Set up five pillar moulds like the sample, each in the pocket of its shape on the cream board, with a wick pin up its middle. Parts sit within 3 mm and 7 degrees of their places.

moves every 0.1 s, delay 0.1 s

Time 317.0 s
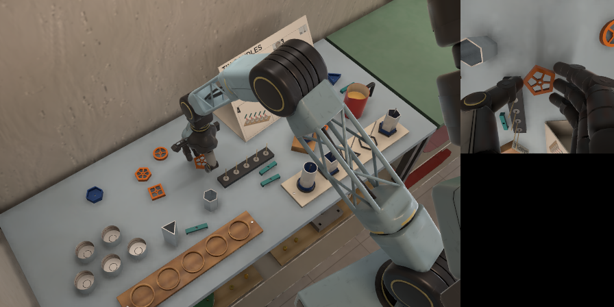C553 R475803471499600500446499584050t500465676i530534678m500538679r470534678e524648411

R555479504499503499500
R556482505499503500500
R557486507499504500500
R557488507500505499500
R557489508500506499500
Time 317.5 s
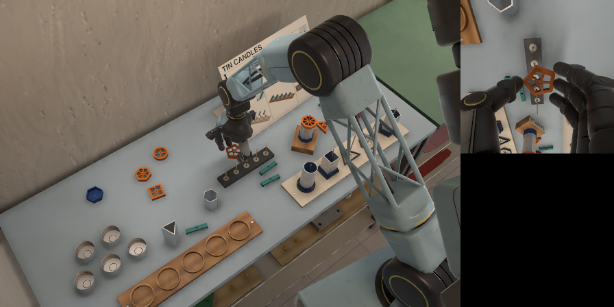C553 R503792473499600500451499587050t500465676i530534678m500538679r470534678e541634410

R557490508499506499500
R558491510499507500500
R558492511500507500500
R557492512500507500500
R557492512500507499500e523493502
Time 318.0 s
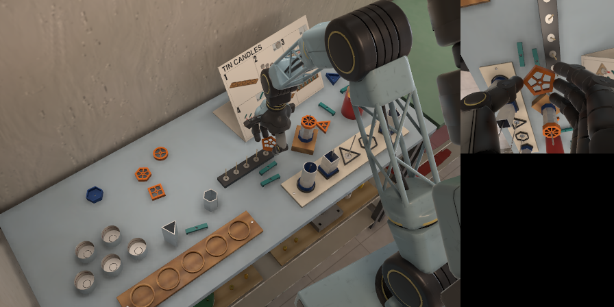C553 R532787477499600500461499592050t500465676i530534678m500538679r470534678e556627411

R557492513499507499500e523494502
R556491513500507499500e524494503
R557491514500508500500e525495504
R557491515500508500500e525496505
R556492516500507499500
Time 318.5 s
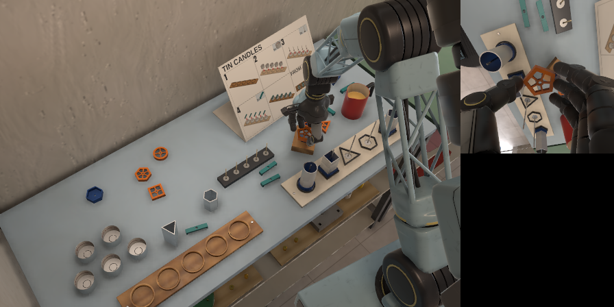C553 R560783483500600500473500596050t500465676i530534678m500538679r470534678e569623412

R556491517500507499500
R556492518500507500500
R556491519500507500500
R555492519500506499500
R554492520500506499500
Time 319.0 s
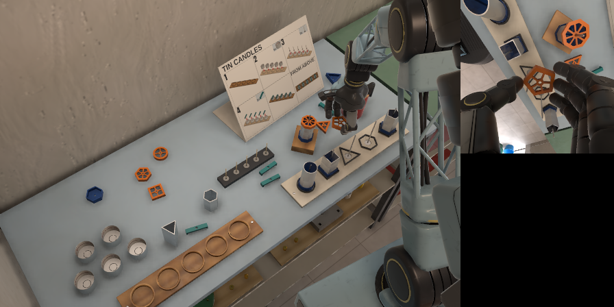C553 R589779491499600500485500599050t500465676i530534678m500538679r470534678e582623415

R554492521500506500500
R554493522500506500500
R554494523500505499500
R553495523501504499500
R553496524501503500500
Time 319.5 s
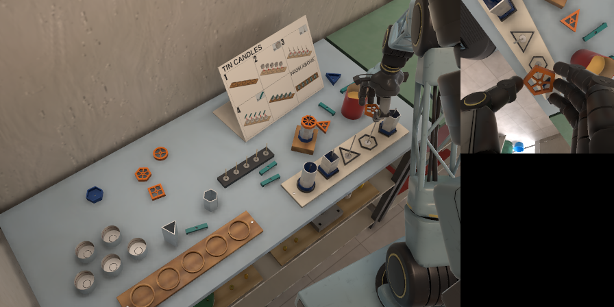C553 R616775501500600499495501600050t500465676i530534678m500538679r470534678e594627421

R553499524
R550504525500502500500
R544510523
R531515516
R517516508
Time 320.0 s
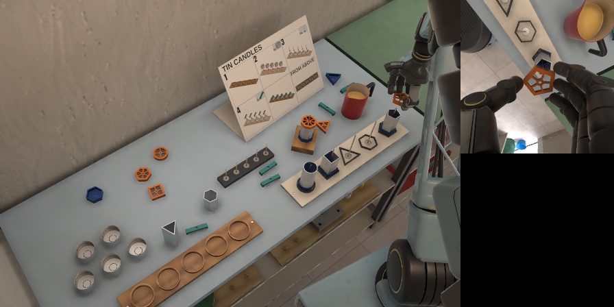C553 R642776513500600499499501600050t500465676i530534678m500538679r470534678e607636430

R505511503
R500504501501500499500
R499500500
hold
hold
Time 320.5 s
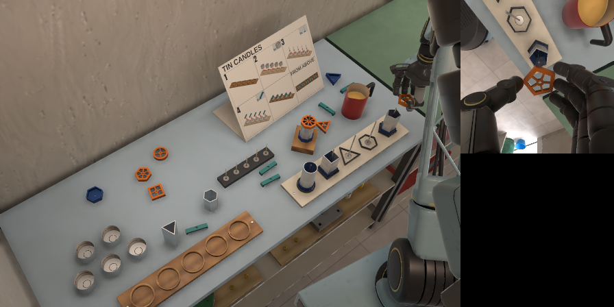C553 R647780515500600500500500600050t500465676i530534678m500538679r470534678e609639433

hold
R494505499501500500500
R488510498502500501500
R485516498503500501500
R488517498
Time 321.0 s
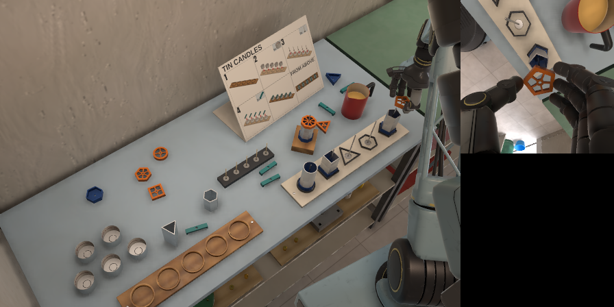C553 R643784515500600502500498600050t500465676i530534678m500538679r470534678e609639434

R493515499
R497511500
R500509500
R501508499
R500510500
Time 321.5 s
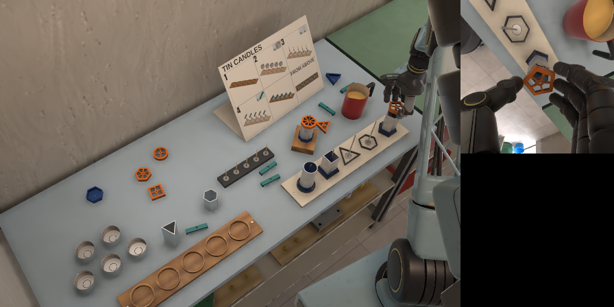C553 R641790515500600503500497600050t500465676i530534678m500538679r470534678e608641435

R500512500
R500513500
R500513500
R500511500e497507505
R500509500e497505504
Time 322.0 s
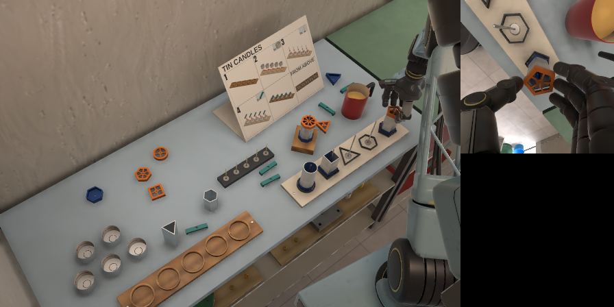C553 R641796515499600503500497600050t500465676i530534678m500538679r470534678e609644438

R500505500
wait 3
Rt500502500m500496499
Rt500501500m500498500
Rt500499500m500501500
Ri500501500r500501500
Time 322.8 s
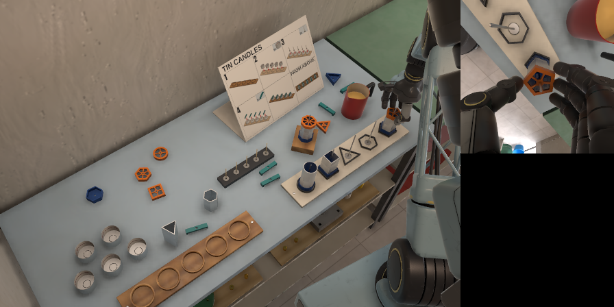C553 R641797515499600503500497600052t500464676i530534678m500539679r470534678e609646439

Rt500499500i500502500m500501500r500502500
Rt500499500m500501500
Rt500496500i500504500m500503500r500504500
Rt500493500i500506500m500505500r500506500
Rm500504499
Rm500501499
Rm500499499
hold
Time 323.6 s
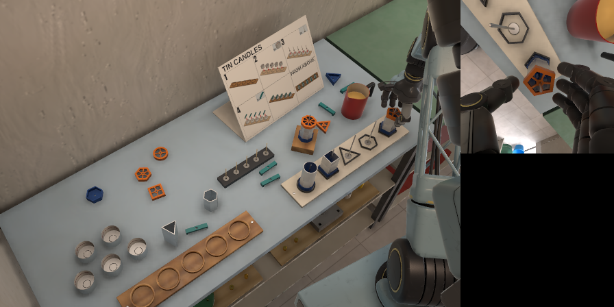C553 R641798515499600503500497600062t500457676i530541678m500542678r470541678e609646439

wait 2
R498491500t500497500i500503500m500502500r500503500
R494481499
R482471498r500503500
R469470496
R455474495
R447481494
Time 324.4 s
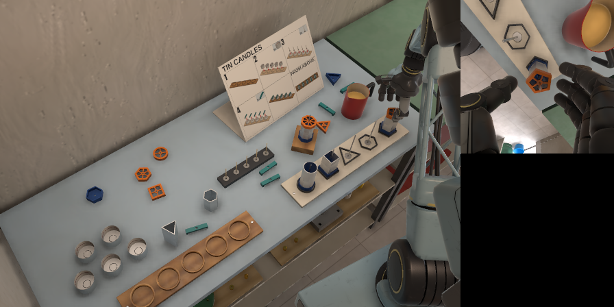C553 R634788514499600503500497600066t500454676i530543678m500544678r470544678e604640434

R443488493
R442492494500499500500
R442497493
R441498493499498500500
R441500493
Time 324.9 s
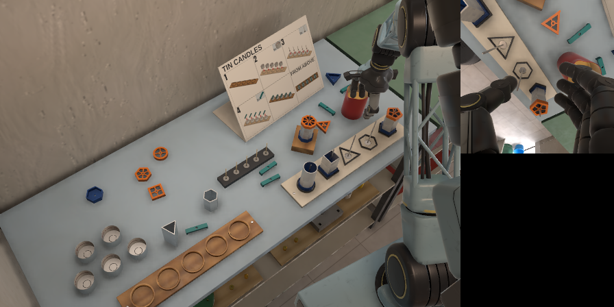C553 R607782511500600504499496600066t500454676i530544678m500544678r470544678e589633428

R441501493499498500500
R442502493
R442502493500498500500
R442502493
R442503493500498500500
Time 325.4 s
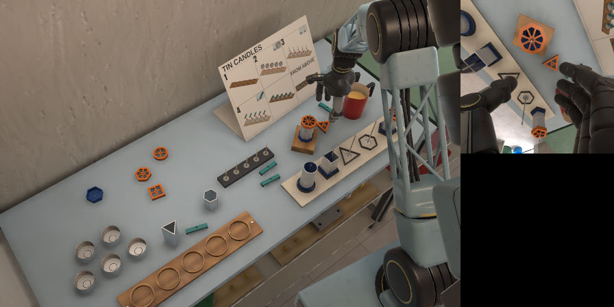C553 R577782508500600503496497600066t500454676i530544678m500544678r470544678e574632425

R442502493499498500500
R442502493499498500500
R441502493500498501500
R441502493500498501500e469507493
R442502493500498500500e469509493
